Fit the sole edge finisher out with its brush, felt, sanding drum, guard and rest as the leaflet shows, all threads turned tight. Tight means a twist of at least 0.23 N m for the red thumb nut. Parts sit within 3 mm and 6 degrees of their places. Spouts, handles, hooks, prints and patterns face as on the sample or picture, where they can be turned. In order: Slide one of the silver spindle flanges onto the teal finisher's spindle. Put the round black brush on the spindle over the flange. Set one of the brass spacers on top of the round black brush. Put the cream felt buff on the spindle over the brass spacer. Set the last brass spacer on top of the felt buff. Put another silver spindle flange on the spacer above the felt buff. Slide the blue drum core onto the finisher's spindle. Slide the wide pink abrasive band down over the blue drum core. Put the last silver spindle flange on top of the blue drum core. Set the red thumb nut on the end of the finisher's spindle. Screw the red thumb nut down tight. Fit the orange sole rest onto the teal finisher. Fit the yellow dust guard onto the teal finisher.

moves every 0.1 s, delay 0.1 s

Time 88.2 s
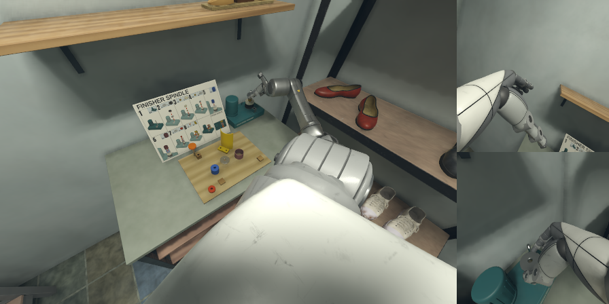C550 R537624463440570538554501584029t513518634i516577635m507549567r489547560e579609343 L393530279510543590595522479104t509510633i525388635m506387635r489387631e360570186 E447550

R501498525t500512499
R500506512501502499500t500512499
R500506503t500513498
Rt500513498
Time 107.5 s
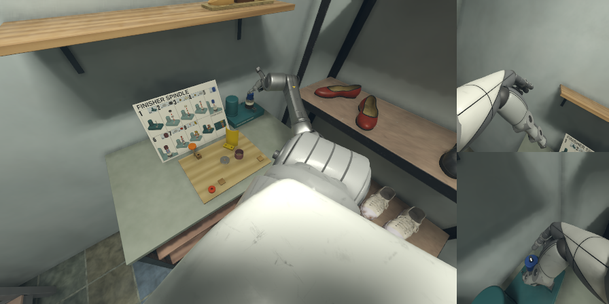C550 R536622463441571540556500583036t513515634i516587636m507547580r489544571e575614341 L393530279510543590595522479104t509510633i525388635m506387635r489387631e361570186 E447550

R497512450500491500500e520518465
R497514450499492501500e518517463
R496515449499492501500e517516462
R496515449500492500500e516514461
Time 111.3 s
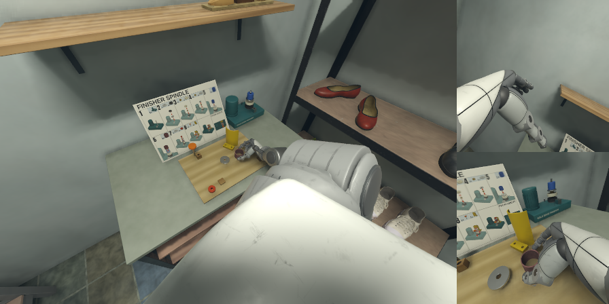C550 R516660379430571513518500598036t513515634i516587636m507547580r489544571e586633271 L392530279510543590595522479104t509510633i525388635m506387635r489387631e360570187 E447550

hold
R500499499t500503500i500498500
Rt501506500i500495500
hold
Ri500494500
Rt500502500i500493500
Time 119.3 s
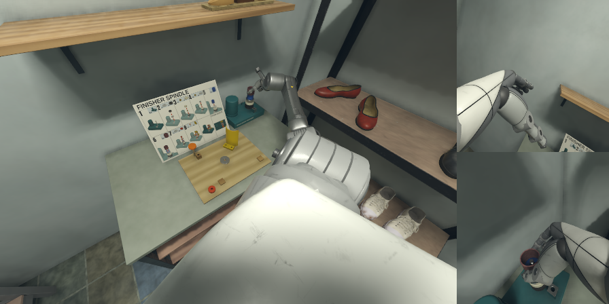C550 R537627473441571539558502582033t513516634i517583635m507548569r489546562e569610348 L393530279510543590595522479104t509510633i525388635m506387635r489387631e360570186 E447550

Rm500500506r500499506
R500493498m500500506r500499506
R500487498m500500506
R500483498r500499503
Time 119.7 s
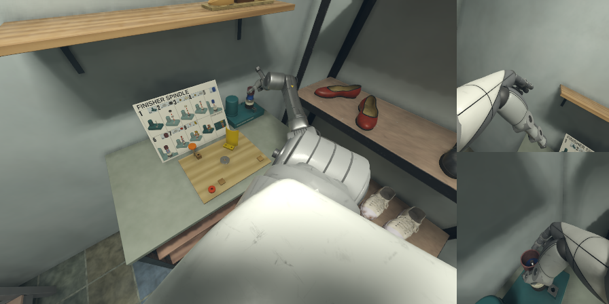C551 R537624473441571540558502582033t513517634i517584635m507547578r489544570e570609348 L393530279510543590595522479104t509510633i525388635m506387635r489387631e360570186 E447550

R500482498
R500486498r500500501
hold
hold
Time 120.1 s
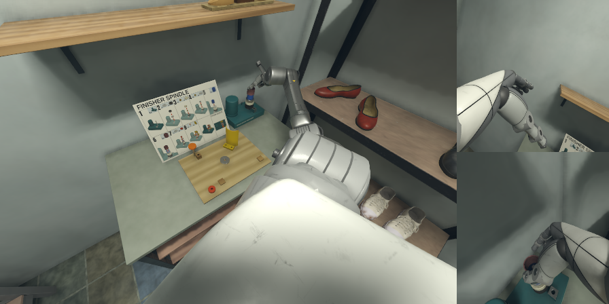C550 R537619473441571539558502582033t513517634i517584635m507548580r489543571e571607349 L393530279510543590595522479104t509510633i525388635m506387635r489387631e361570186 E447550

hold
R500500499t501503500i500496500
R501502499t501507500i500493500
R501505499t502510500i500490500
R500507498t501505500i500495500e495504500
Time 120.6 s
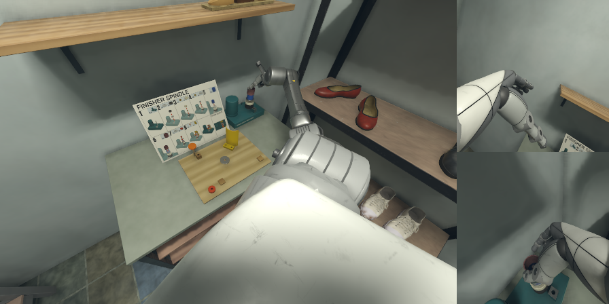C550 R537621473441571539558502582026t514521634i517579636m507548580r489543571e571608349 L393530279510543590595522479104t509510633i525388635m506387635r489387631e361570186 E447550

R500509498499500500500t501503500i500495500e494504500
R500509499t500499500i500499500
R500510499t500505499i500493499r500500499
R500512499t500507498i500493498m500499497r500500497
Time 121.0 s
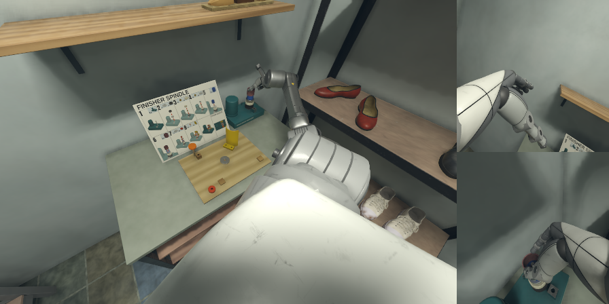C550 R537624473441571539557503582021t514524634i517576636m507548580r489543571e569609349 L393531279510543590595522479104t509510633i525388635m506387635r489387631e361570187 E447550

R501513499t500507499
R500513498t500507499i500493499m500500496r500500497
R500513498t500506499i500493499m500500497r500500497
R500513498t500506499i501492499m500500497r500500497
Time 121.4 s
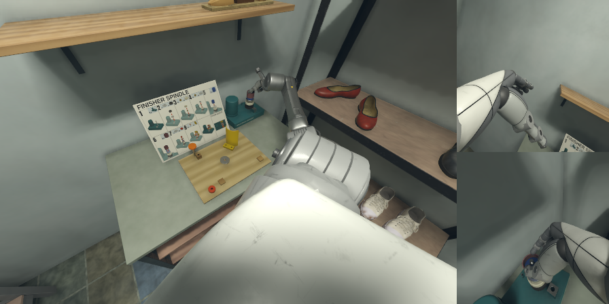C550 R537628473441570539557503582014t515529633i517572635m507547576r489544568e569610348 L393531279510543590595522479104t509510633i525388635m506387635r489387631e361570187 E447550

Rt500507499i501491498m500500497r500500497
R500505499t500508498i501489497m500500497r500501497
Rt500506499i500491498m500500497r500501497
Rt500505499i500493498m500500497
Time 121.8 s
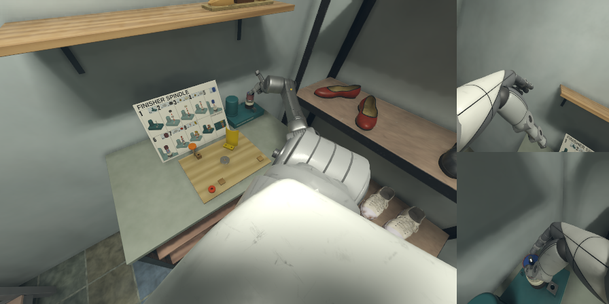C550 R537630473441570539557503582014t515529634i517572635m507547571r489544563e569611348 L393531279510543590595522479104t509510633i525388635m506387635r489387631e361570187 E447550

Rt500504499m500501497r500501498
Rt500504499i501494498
Rt500504499r500501499
Rt500507499i501491498
R500503498t500509498i501489497
R500500498t500504499i500494499m500500502r500500502
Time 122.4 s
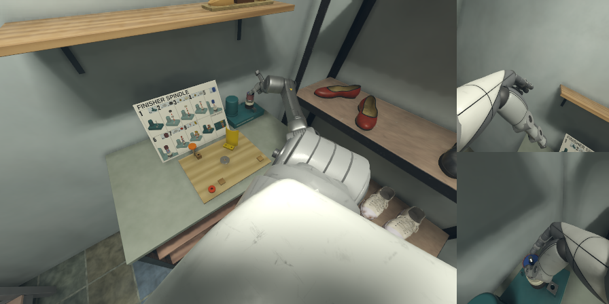C550 R537630473441571539557503582014t515529633i517572635m507548569r489546561e569611348 L393531279510543590595522479104t509510633i525388635m506387635r489387631e361570187 E447550

R500498499t498495500i499504500m499500506r500499506
R500497499t498488501i499511501m499500506r500498509
R500496498t498487501i499513501m500500507
R501491498t498490500i499510500m500501504r500499504e497500501
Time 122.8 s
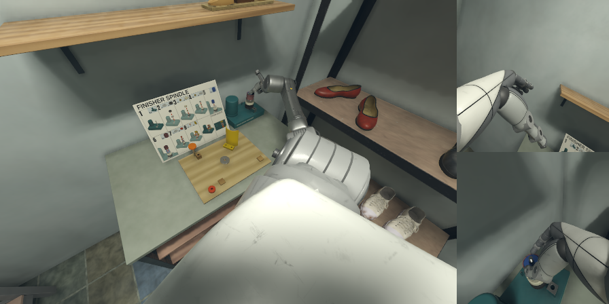C551 R537630473441571539558503582024t514522634i516579636m506548574r489544569e569610348 L393530279510543590595522479104t509510633i525388635m506387635r489387631e360570186 E447550

R501486498t500497500i500503500m500499505
R500485498r500500501
R500487499
hold
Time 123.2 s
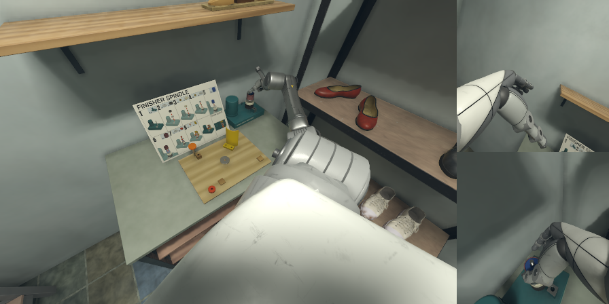C550 R537625473441571539558503582033t513517634i516585636m507547580r489543571e570609349 L393530279510543590595522479104t509510633i525388635m506387635r489387631e361570186 E447550

hold
R500498498
hold
R500497497t500499500i500501500
